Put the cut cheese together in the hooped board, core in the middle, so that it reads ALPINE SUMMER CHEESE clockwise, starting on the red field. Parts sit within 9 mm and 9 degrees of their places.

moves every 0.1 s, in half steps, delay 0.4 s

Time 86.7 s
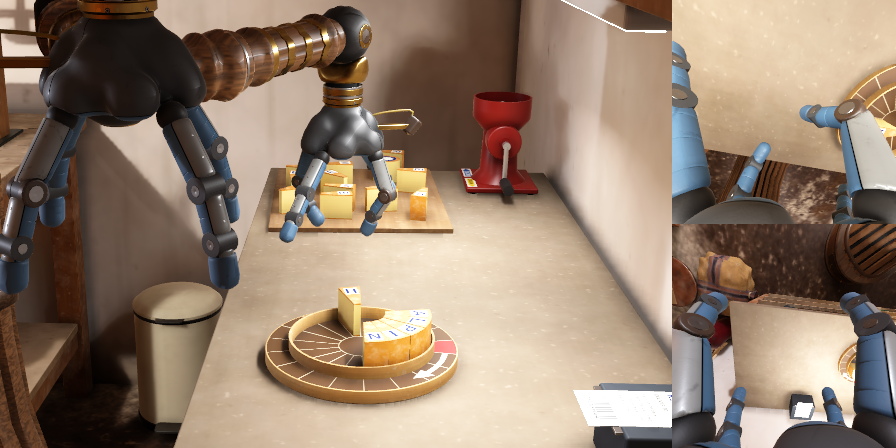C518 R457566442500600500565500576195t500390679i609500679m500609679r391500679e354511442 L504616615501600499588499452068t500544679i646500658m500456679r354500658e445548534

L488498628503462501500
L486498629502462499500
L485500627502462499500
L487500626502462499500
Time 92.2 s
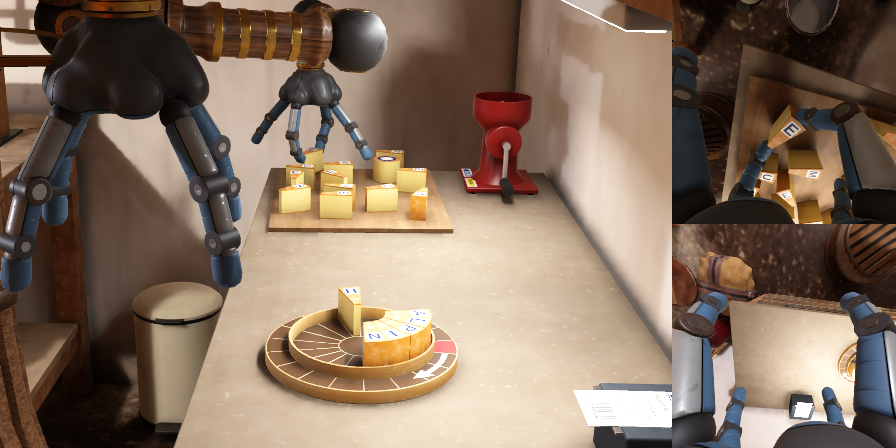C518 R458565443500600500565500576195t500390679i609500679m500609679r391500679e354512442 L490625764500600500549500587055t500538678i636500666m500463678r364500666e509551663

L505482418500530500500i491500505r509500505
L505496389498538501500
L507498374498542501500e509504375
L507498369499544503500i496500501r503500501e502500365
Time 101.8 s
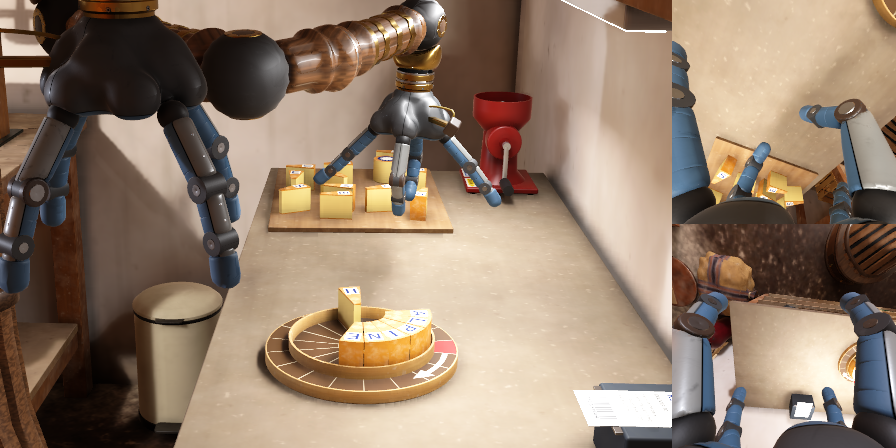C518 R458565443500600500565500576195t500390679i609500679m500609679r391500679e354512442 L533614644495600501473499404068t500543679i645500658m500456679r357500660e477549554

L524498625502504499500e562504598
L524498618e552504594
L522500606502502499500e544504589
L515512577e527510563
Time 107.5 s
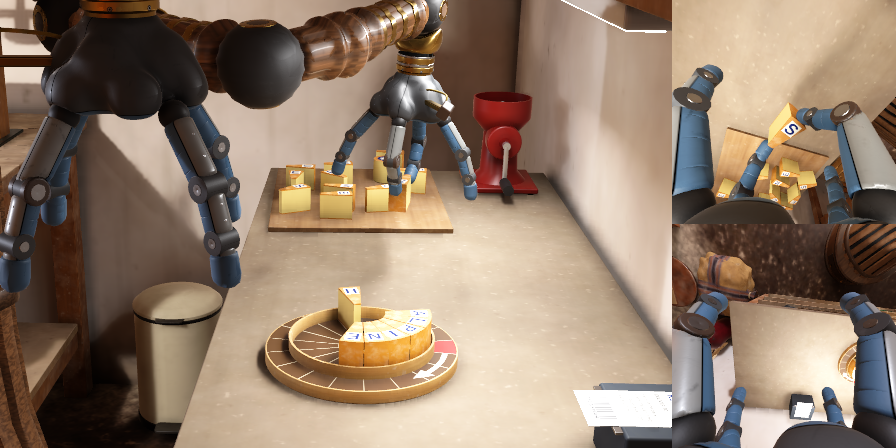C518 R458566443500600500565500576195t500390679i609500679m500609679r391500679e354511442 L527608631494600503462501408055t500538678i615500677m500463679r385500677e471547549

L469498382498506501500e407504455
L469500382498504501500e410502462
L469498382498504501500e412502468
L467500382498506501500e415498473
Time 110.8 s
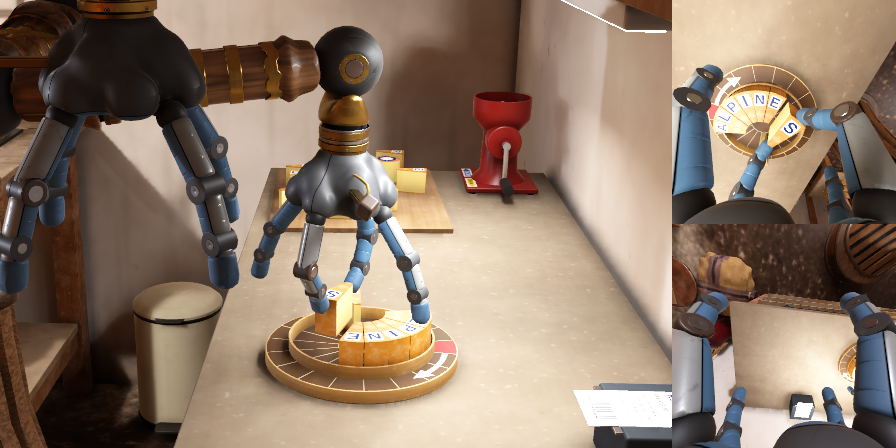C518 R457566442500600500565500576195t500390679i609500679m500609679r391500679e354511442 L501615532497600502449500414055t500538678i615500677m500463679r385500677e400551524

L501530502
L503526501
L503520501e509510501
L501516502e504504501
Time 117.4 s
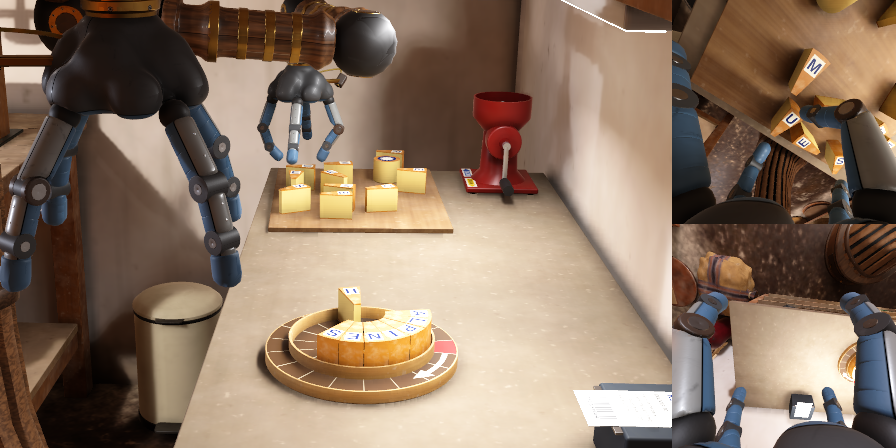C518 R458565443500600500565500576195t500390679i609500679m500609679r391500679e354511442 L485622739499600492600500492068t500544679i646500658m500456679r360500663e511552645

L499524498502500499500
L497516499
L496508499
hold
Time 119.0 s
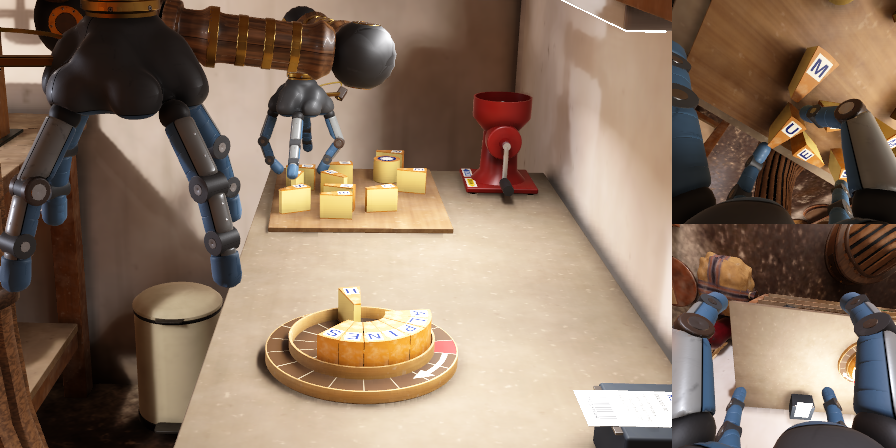C518 R458565443500600500565500576195t500390679i609500679m500609679r391500679e354511442 L485629738499600493600500492068t500544679i646500658m500456679r360500663e511557644

hold
Lt500495500m500505500
Lt500495500m500506500
Lt500501500m500502500
Lt500498499i499500501m500505498r495500495
Lt500494497i496500504m500509496r498500498
Lt500491496i493500506m500512495r502500502
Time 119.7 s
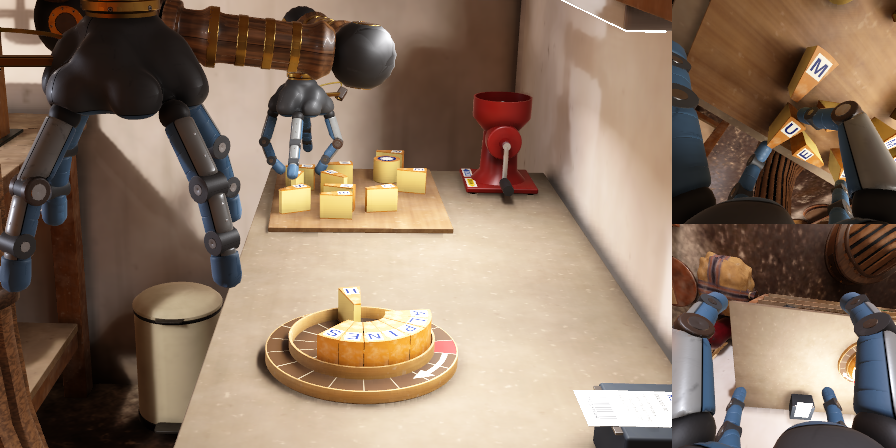C518 R458565443500600500565500576195t500390679i609500679m500609679r391500679e354511442 L485629738499600493600500492058t500539679i646500658m500461680r360500663e511557644

L497490499i491500508m500511496r505500504
L496472499i490500507r506500504e503482495
L496450499i493500505r506500504e503470497
L498426501i493500505r505500504e503458501
L498420494500502500500i492500505r507500504e503460491
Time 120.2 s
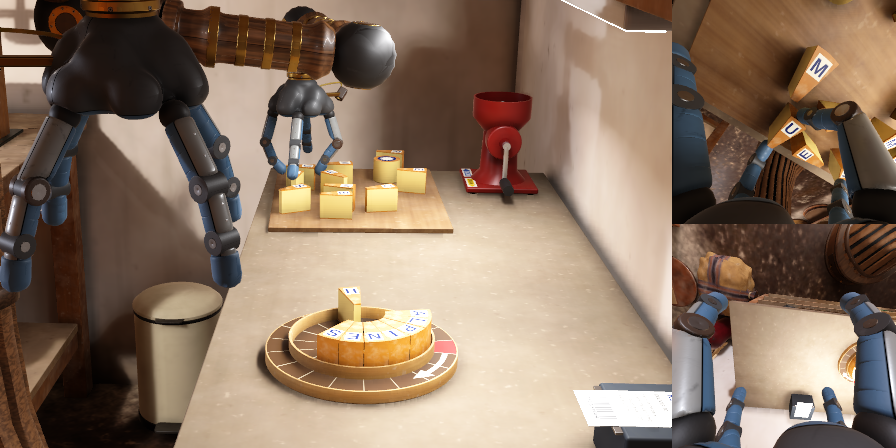C518 R458565443500600500565500576195t500390679i609500679m500609679r391500679e354511442 L485628738499600493600500492055t500538678i638500664m500463679r363500666e511557644

Re505502503 L499432484500506500500i494500504e502466480
L499454458498514501500e503480457
L502478423498526501500i498500501r505500503e501496420
Re509508501 L505494393500534500500i499500500r506500503e495504384
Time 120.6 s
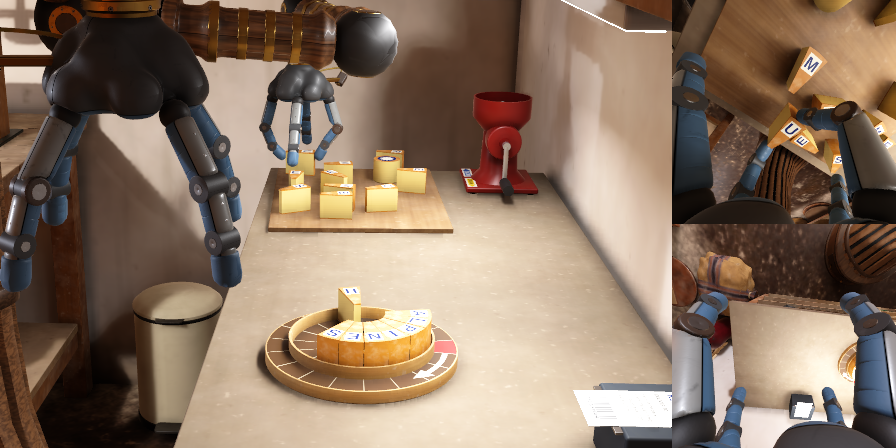C518 R458565443500600500565500576195t500390679i609500679m500609679r391500679e354511442 L485614738500600493600500491055t500538678i629500671m500463679r371500671e512548643

L505500376500540500500e488506361
L505498370498544501500i498500501e478510356
L505496370499544503500i496500502r503500501e465508356
L505500370499544503500e453506351
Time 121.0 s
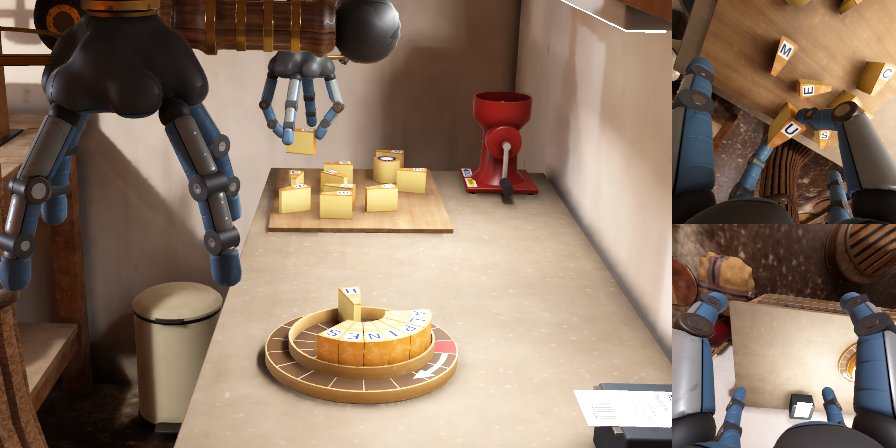C518 R458565443500600500565500576195t500390679i609500679m500609679r391500679e354511442 L486609726499600493597500477055t500538678i625500673m500463679r377500674e512546627

L507500369498544501500i497500502r503500501
L505498370498542501500t500492498i497500501
L505498370498542501500
L505498370498544501500e402504364
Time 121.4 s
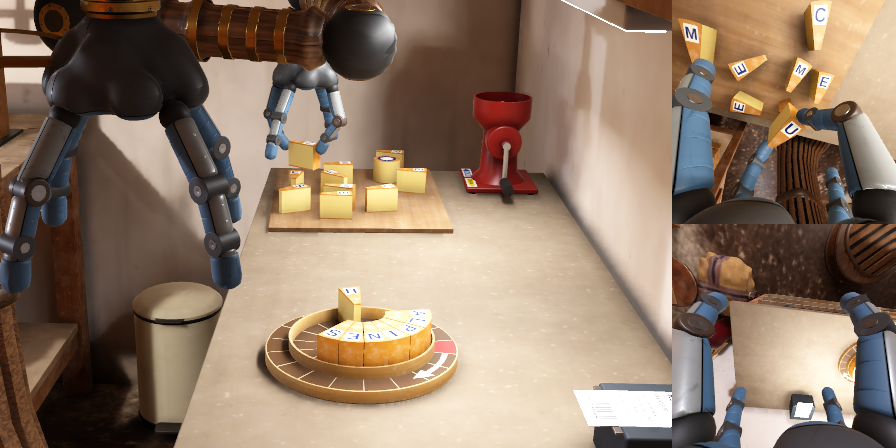C518 R458566443500600500565500576195t500390679i609500679m500609679r391500679e354511442 L488609697496600495584500446055t500538678i622500675m500463679r382500676e504547595

L507498369498544501500t500492497i497500501e390500372
L507500369496544501500e383502381
L506500372498544501500e374506392
L508500371498544501500e370508406
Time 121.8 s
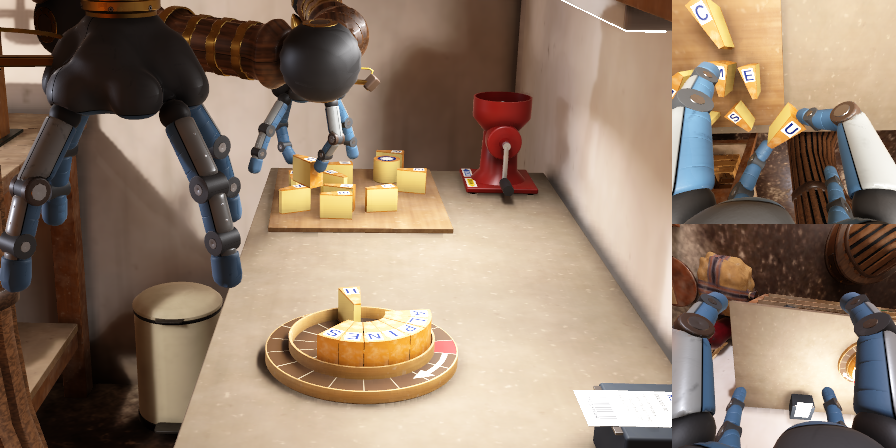C518 R458565443500600500565500576195t500390679i609500679m500609679r391500679e354511442 L489609668495600497562501422055t500538679i618500676m500463679r385500677e486549565

L508498371498544501500e368504419
L508498371498542501500
L508498371498542501500
L509500373498544501500
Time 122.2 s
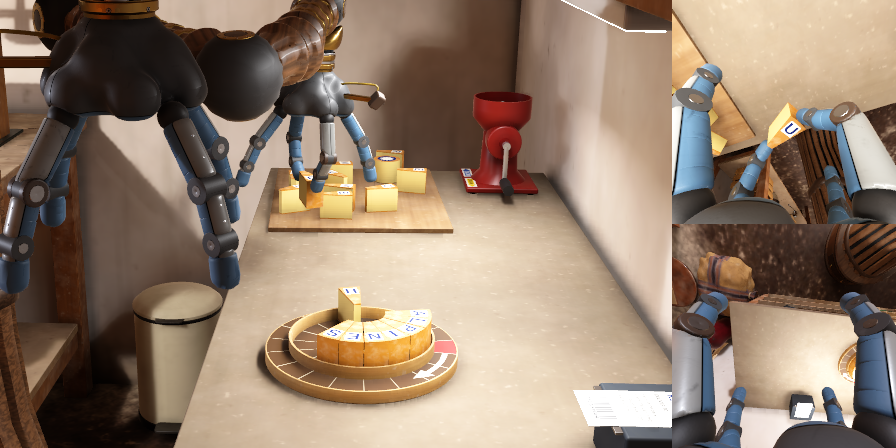C518 R458566443500600500565500576195t500390679i609500679m500609679r391500679e354511442 L491609635493600499528501404055t500537679i616500677m500463679r385500677e459550541

L509500373498544501500e391498469
L509500373496544501500
L509500373496542499500
L509500373497542499500e425490491
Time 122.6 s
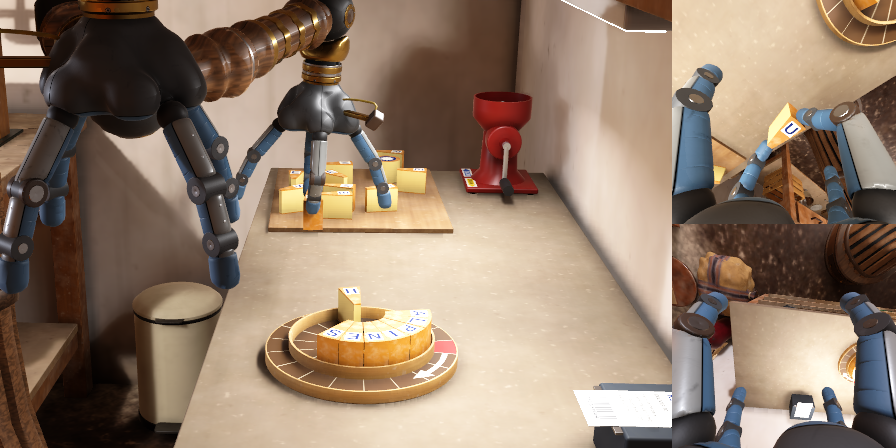C518 R457566442500600500565500576195t500390679i609500679m500609679r391500679e354511442 L493609610492600502499502400055t500537679i616500677m500463679r385500677e430552528

L509500373498544501500e434454492
L509498373497544499500e447456492
L511496372497544499500e455482498
L509502379497542499500e470496499
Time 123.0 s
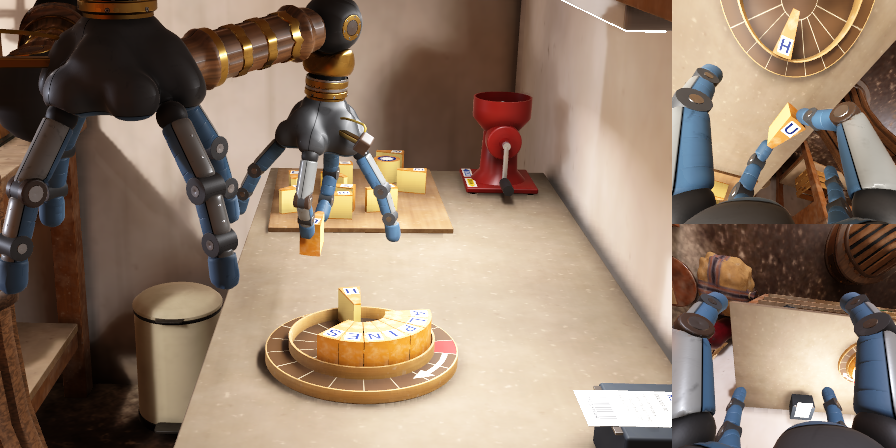C518 R457566442500600500565500576195t500390679i609500679m500609679r391500679e354511442 L495609581493600504466501406055t500537679i616500677m500463679r385500677e410551524

L508506390497538499500
L507508413497528499500
L505518450497516499500
L504520482496508499500
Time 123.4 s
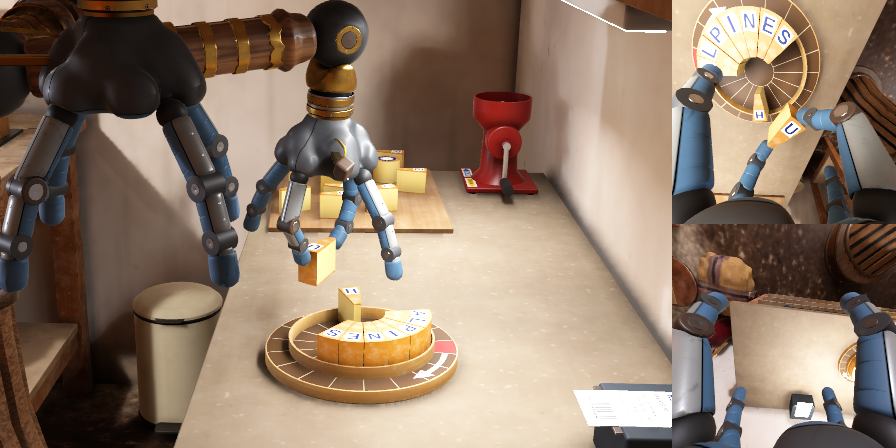C518 R457566442500600500565500576195t500390679i609500679m500609679r391500679e354511442 L496609552494600506437501423055t500537679i616500677m500463679r385500677e399545524

L504510499
L501502504498500501500
hold
hold
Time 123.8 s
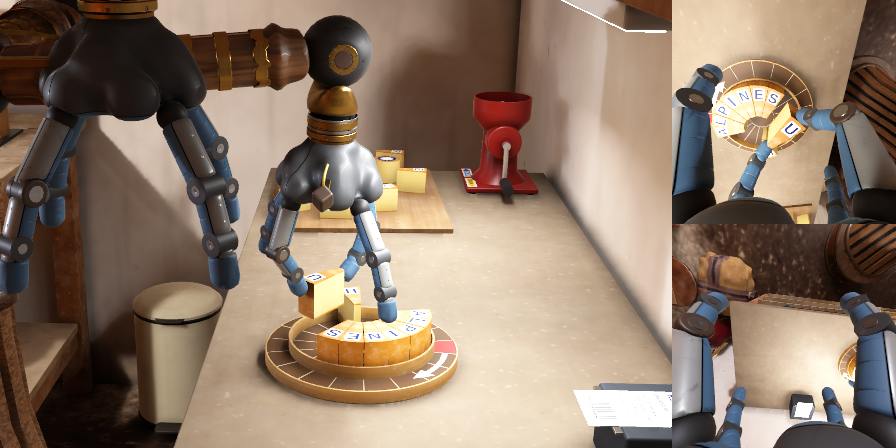C518 R457566442500600500565500576195t500390679i609500679m500609679r391500679e354511442 L497612535496600507423501436055t500537679i616500677m500463679r385500677e396547524

hold
hold
L502498506
L503498508
hold
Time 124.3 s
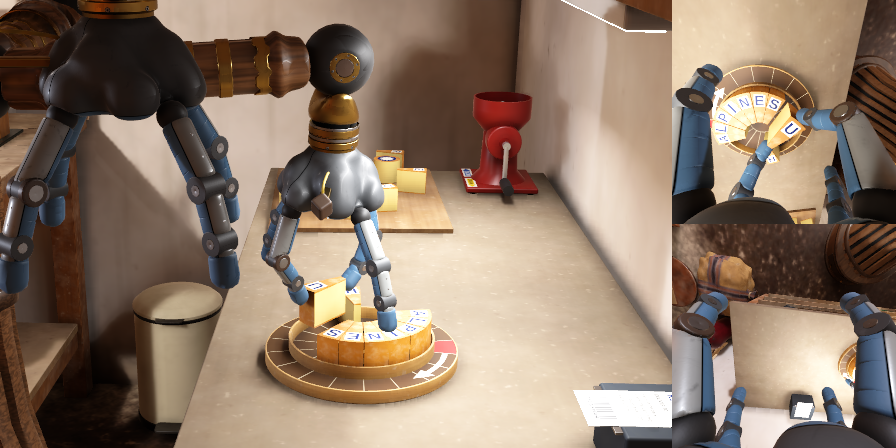C518 R457566442500600500565500576195t500390679i609500679m500609679r391500679e354511442 L498613535495600506423500436055t500537679i616500677m500463679r385500677e397547524

hold
L499502503
L497512505
L497524505
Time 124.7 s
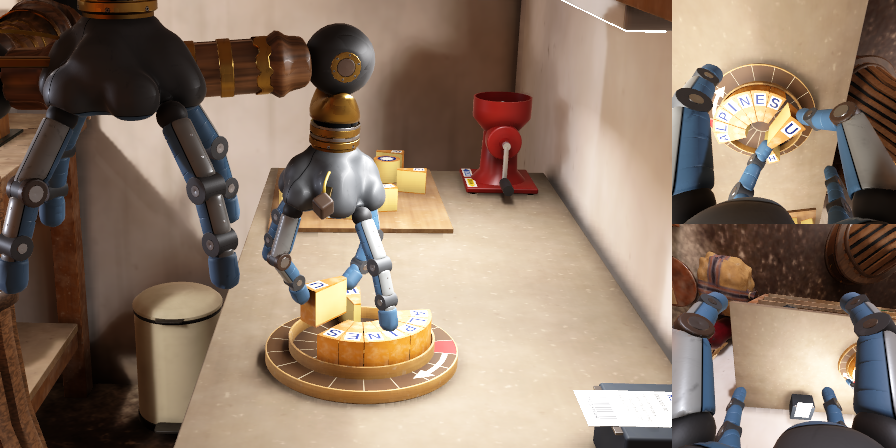C518 R457566442500600500565500576195t500390679i609500679m500609679r391500679e354511442 L498613535495600506423500436055t500537679i616500677m500463679r385500677e397547524

L499530504
L501530502
L501530502
L501530502
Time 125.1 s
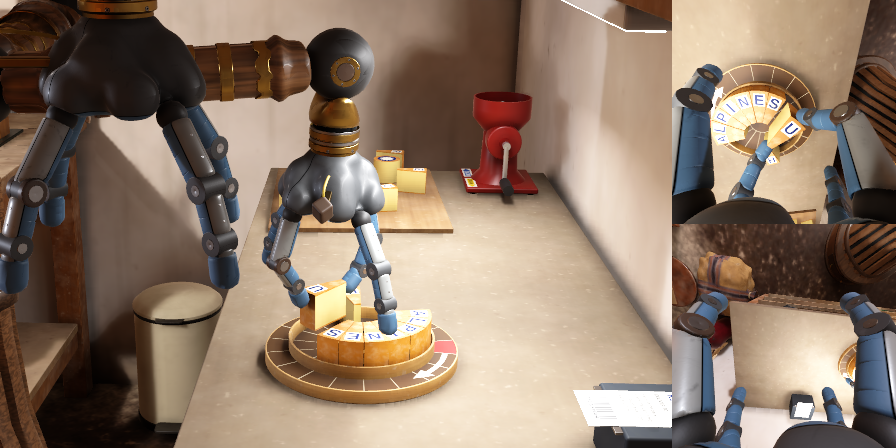C518 R457566442500600500565500576195t500390679i609500679m500609679r391500679e354511442 L498616536495600506423500436055t500537679i616500677m500463679r385500677e397549524

L500526500e504510501
L502520499
L501514502
L501510504
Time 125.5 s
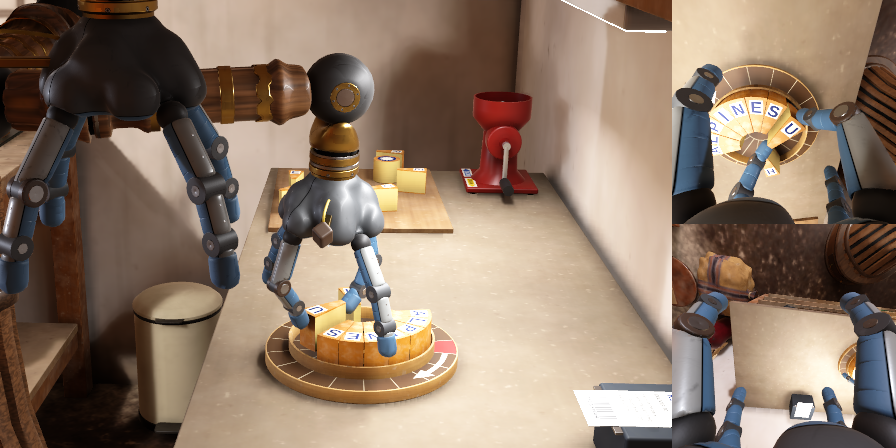C518 R457566442500600500565500576195t500390679i609500679m500609679r391500679e354511442 L498623536495600506423500436055t500537679i616500677m500463679r385500677e397554524

hold
L499500503
hold
hold
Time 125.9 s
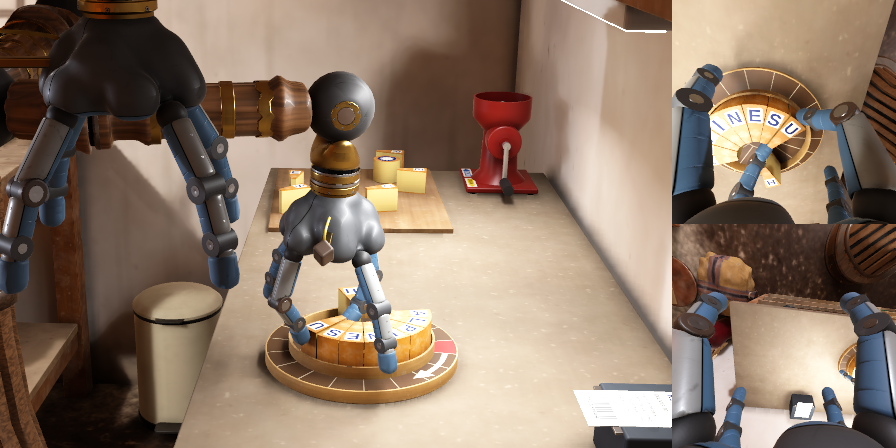C518 R457566442500600500565500576195t500390679i609500679m500609679r391500679e354511442 L498627535495600506423500436055t500537679i616500677m500463679r385500677e397555524

Lt500494498m500508497
Lt500498499m500503499
Lt500501500m500499500
Lm500499500
Lt500502500m500498500
Lt500503500m500498500
Lt500505500i506500497m500495500r494500497
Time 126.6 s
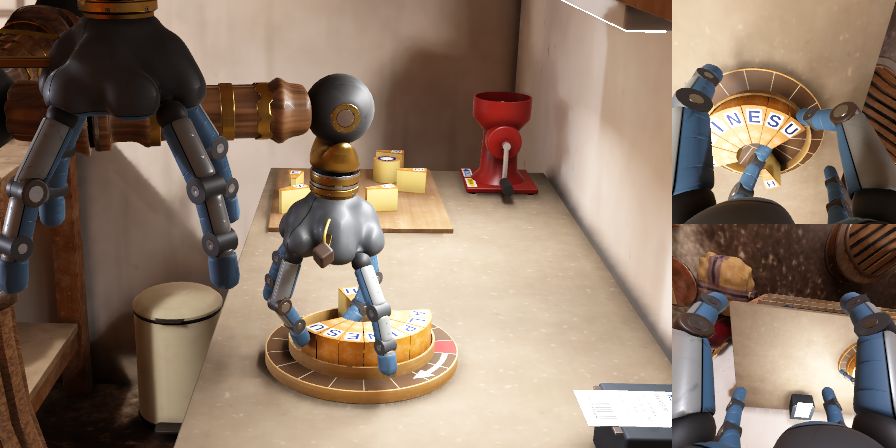C518 R457566442500600500565500576195t500390679i609500679m500609679r391500679e354511442 L498627535495600506423500436059t500539679i616500677m500460679r385500677e397555524

Li516500491m500496500r484500491
Li520500488r480500488
Li520500487r480500487
L501496504i515500490r485500489
L501482504i509500493
L499464503i505500496r494500496
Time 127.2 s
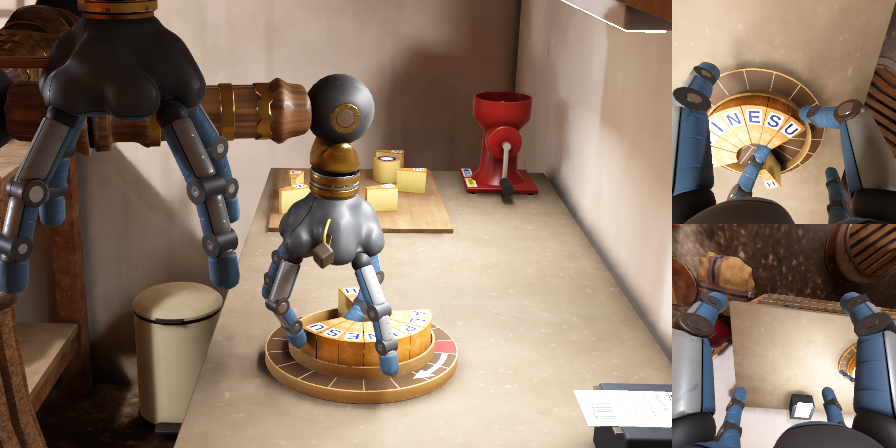C518 R457566442500600500565500576195t500390679i609500679m500609679r391500679e354511442 L498627535495600506423500436068t500544679i626500672m500456679r375500672e397555524

L498444507
L499436515500496500500e508462497
L501456542498484501500e512476498
L502482571498472501500e521496499
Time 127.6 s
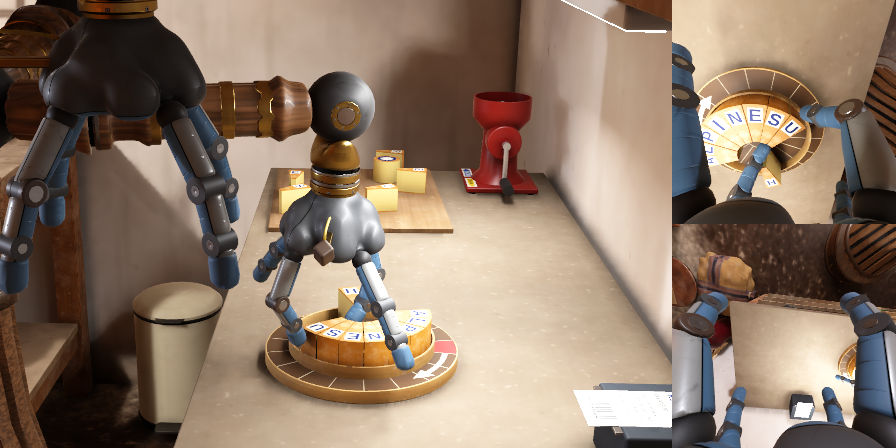C518 R457566442500600500565500576195t500390679i609500679m500609679r391500679e354511442 L498625535495600506423500436069t500544679i644500660m500456679r357500660e397553524

L507498603500460500500e529502499
L507500622500452500500e547502501
L504500633500448500500e553504501
L505498635499446498500e560502503
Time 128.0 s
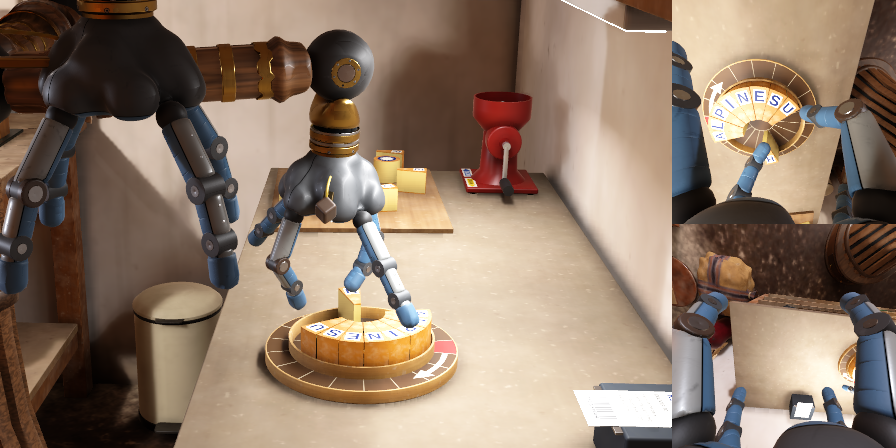C518 R457565442500600500565500576195t500390679i609500679m500609679r391500679e354511442 L498614541495600505429500430069t500544679i646500658m500456679r354500658e399548524

L504502633499446498500e574506507
L505498631502448499500e579504510
L504500633502448499500e590510517
L506496633502448499500e598502522
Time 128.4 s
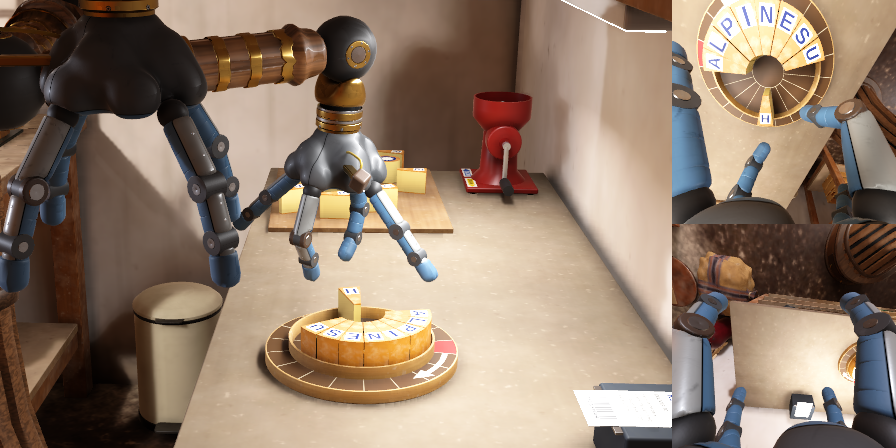C518 R458566443500600500565500576195t500390679i609500679m500609679r391500679e354511442 L499614568495600502459499409069t500544679i646500658m500456679r354500658e410548524

L505502635502448499500e605506531
L504500633502448499500e610508540
L504500633502448499500e612506547
L504502633502448499500e616502559
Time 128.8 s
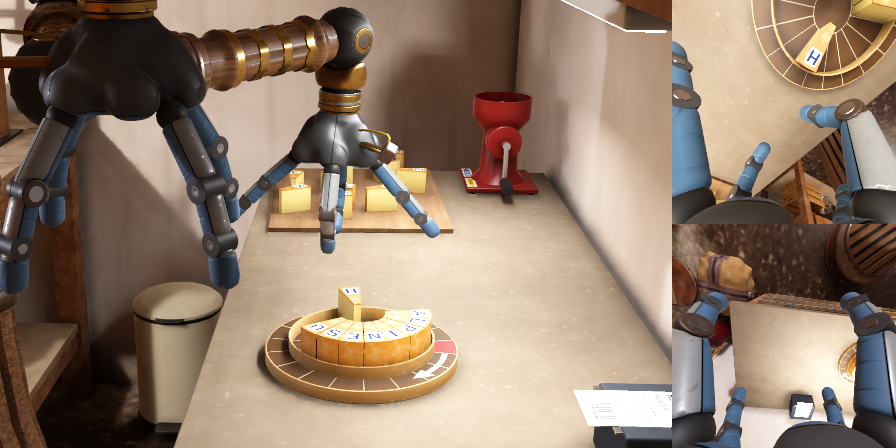C518 R458565442500600500565500576195t500390679i609500679m500609679r391500679e354512442 L500614597496600499499499400069t500544679i646500658m500456679r354500658e431548528

L504498633501448497500
L504498633503448497500
L506498633504448499500
L503500632502448499500e601504595
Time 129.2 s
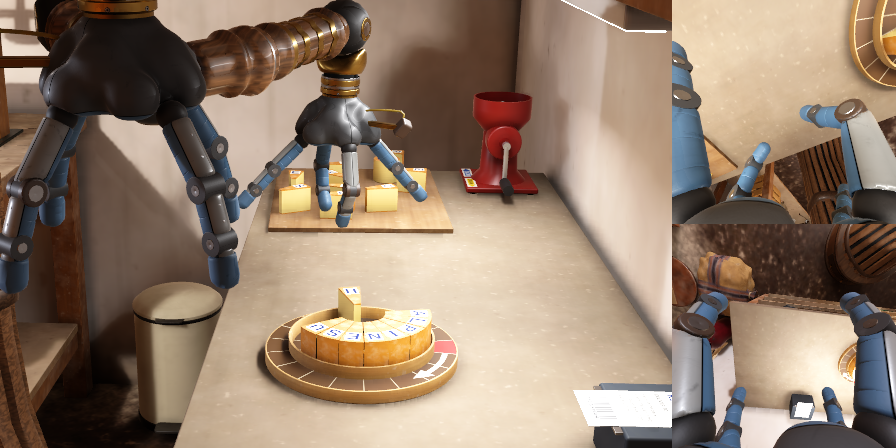C518 R457566442500600500565500576195t500390679i609500679m500609679r391500679e354512442 L502614626497600498539499408069t500544679i646500658m500456679r354500658e457547540

L503500632504448499500e590500601
L503500632504448499500e583502603
L503500632504448499500e574504610
L505502629504448499500e564510612
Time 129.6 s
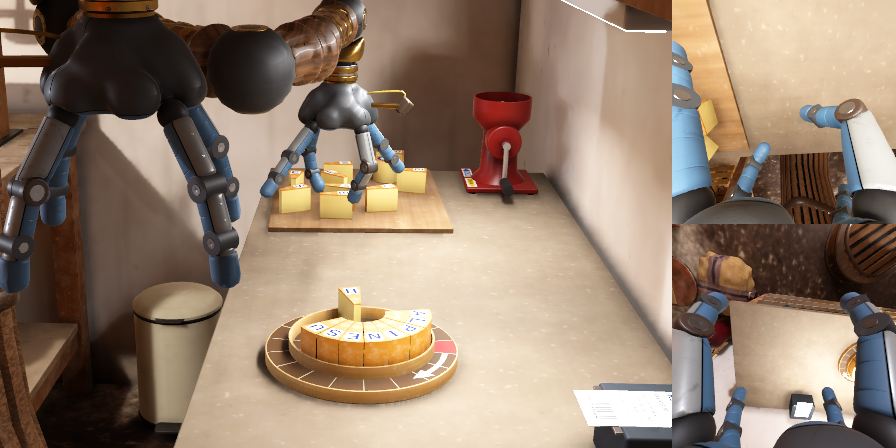C518 R458565443500600500565500576195t500390679i609500679m500609679r391500679e354512442 L503614655498600498572500431069t500544679i646500658m500456679r354500658e483548560

L505510618504452499500e550508601
L502528602504460499500
L501530567504474499500
L500528532504486499500
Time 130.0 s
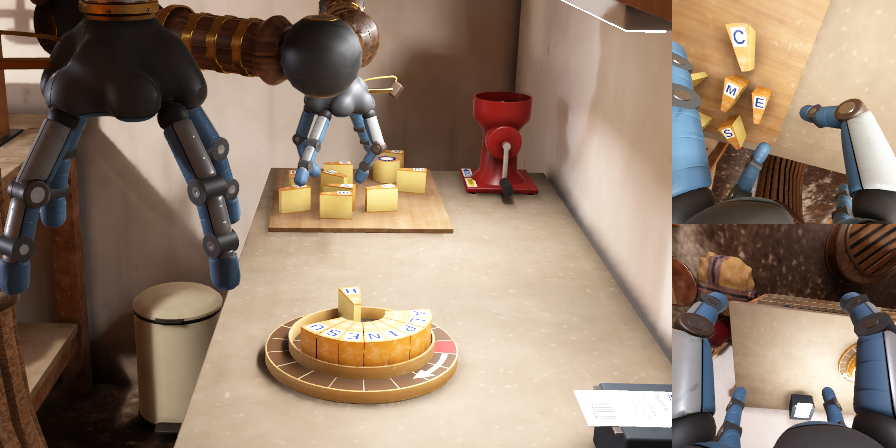C518 R458566443500600500565500576195t500390679i609500679m500609679r391500679e354511442 L504614685499600498594500466069t500544679i646500658m500456679r354500658e501547587

L501516508
hold
L497498499
hold
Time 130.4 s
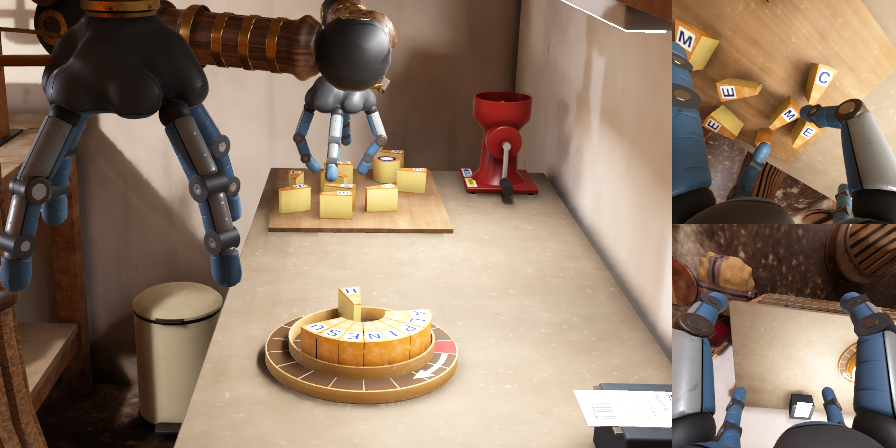C518 R458565443500600500565500576195t500390679i609500679m500609679r391500679e354512442 L504620704499600499600501492069t500544679i646500658m500456679r354500658e506551602

hold
hold
L497498497
L496498495
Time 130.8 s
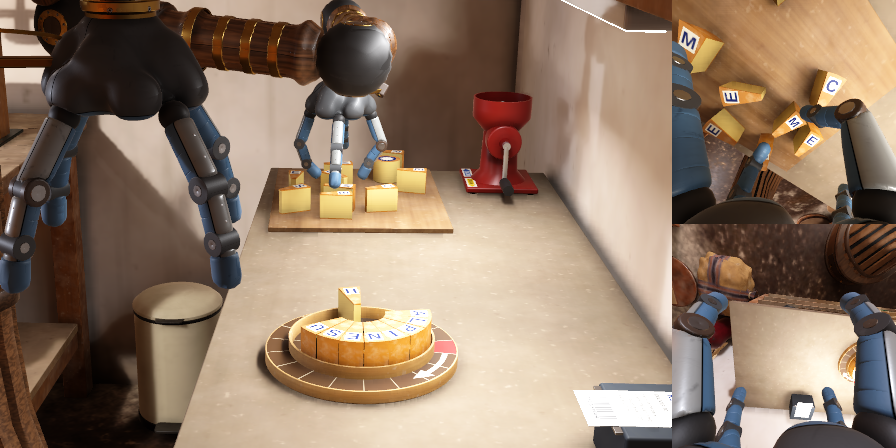C518 R458566443500600500565500576195t500390679i609500679m500609679r391500679e354512442 L505622704500600500600500493069t500544679i646500658m500456679r354500658e506552602

hold
hold
hold
L497510499
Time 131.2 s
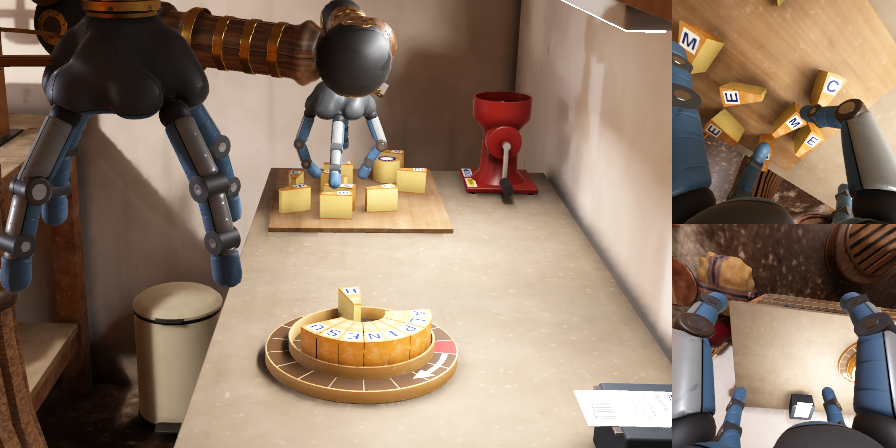C518 R458565443500600500565500576195t500390679i609500679m500609679r391500679e354512442 L505622704500600500600500493069t500544679i646500658m500456679r354500658e506552601

L499522498
L499526498
L498522501
L498516501
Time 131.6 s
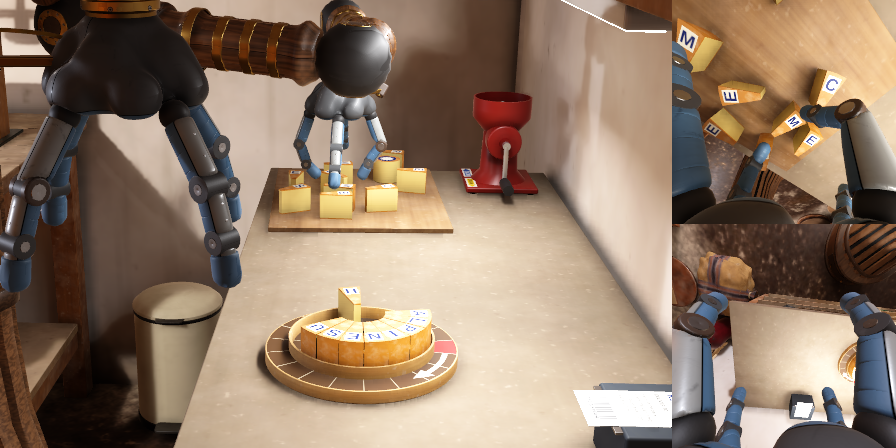C518 R458565443500600500565500576195t500390679i609500679m500609679r391500679e354512442 L505623704500600500600500493069t500544679i646500658m500456679r354500658e506553601

L498510501
hold
hold
hold
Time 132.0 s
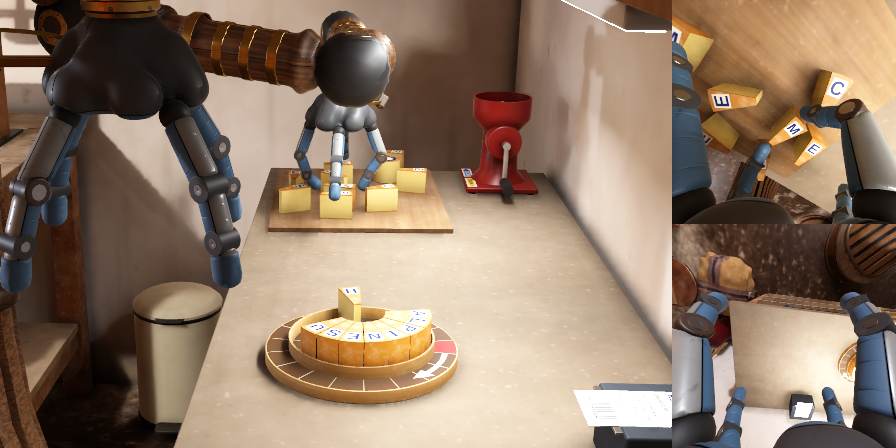C518 R458565443500600500565500576195t500390679i609500679m500609679r391500679e354512442 L505628704500600500600500493069t500544679i646500658m500456679r354500658e506556601

hold
Lt500497500m500503500
Lt500495500m500506500
hold
Lt500495500m500506500
Lt500495500m500506500
Lt500499500m500503499
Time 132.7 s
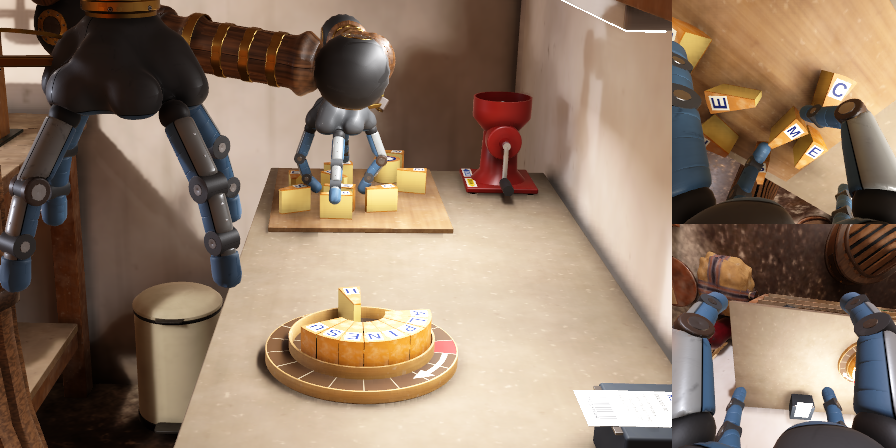C518 R458565443500600500565500576195t500390679i609500679m500609679r391500679e354512442 L505629704500600500600500493066t500542679i646500658m500457679r354500658e506556601

Lt500496498i498500501m500507497r503500502
Lt500493496i494500505m500512494r507500506
Lt500492496i492500506m500512495r508500506
L497484499t500491497i492500506m500512496r508500506
L497464499i492500506r508500506e500474494
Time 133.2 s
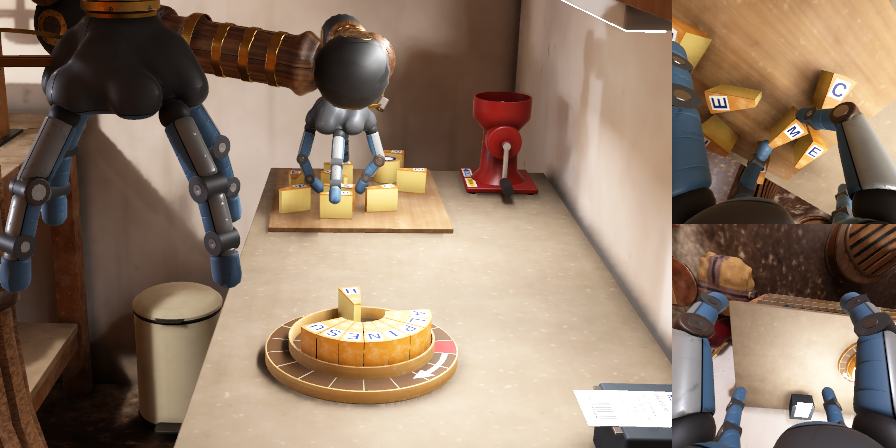C518 R458565443500600500565500576195t500390679i609500679m500609679r391500679e354512442 L505629704500600500600500493057t500539679i645500658m500462680r355500658e506556601

L496438501i492500505r508500505
L496422499i492500505m500512495r508500505
L497424491500504500500i492500505r508500505
L497438478500510500500i492500505r508500505
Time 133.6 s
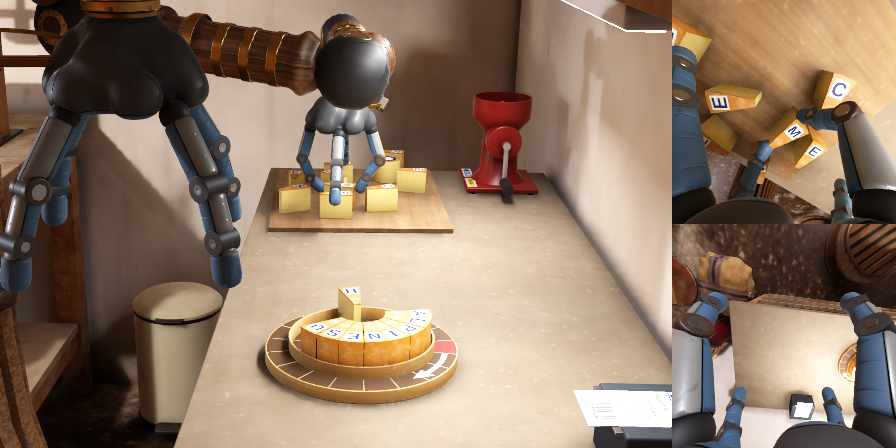C518 R458565443500600500565500576195t500390679i609500679m500609679r391500679e354512442 L505625704500600500600500493055t500538679i635500666m500463679r365500666e506554600

L495464447500524500500i491500505r509500505e479480444
L493488416500538500500i491500504r508500504e463490413
L491498391500548500500
L490498379498554501500i496500502r504500502
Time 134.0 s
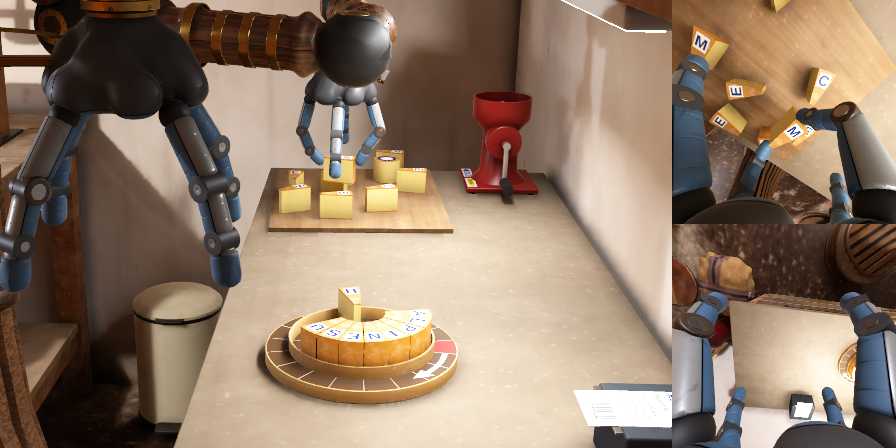C518 R458565443500600500565500576195t500390679i609500679m500609679r391500679e354512442 L505611702500600501600500490055t500538679i627500671m500463679r374500672e505546598

L490498375498556501500
L491498377498556501500e412502381
L491498377499556503500e404498388
L491500377499556503500e393500394
